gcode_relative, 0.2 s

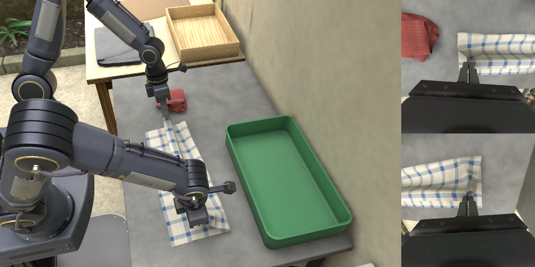R 451 -248 908, 6 19 -98, 4 -98 -19, 3. L 439 157 911, 8 -18 -98, 3 -98 19, 3. Base. Camera 356 -705 1714, 16 67 -73, 97 -23 0

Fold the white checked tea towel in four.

T1 G91 G1 X-26.6 Y-3.1 Z-25.8 A2.7 B1.6 C0.8 S0.2
T2 G91 G1 X-28.8 Y-3.5 Z-27.0 A-2.9 B1.4 C-0.2 S6.0
